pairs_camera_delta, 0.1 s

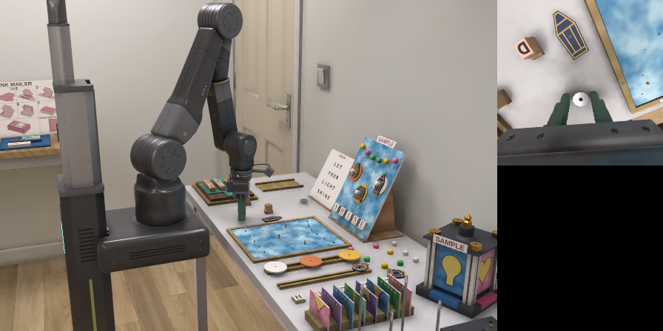R -21 153 1726, 0 96 28, -4 28 -96, 35. Base. Camera 653, -1 -96 -28

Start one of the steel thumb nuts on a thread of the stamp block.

position x=+0 y=+3 z=+0 rotation rx=+0.1 ry=+0.0 rz=+0.0 | base forward=+0 left=+0 turn_left=+0.0
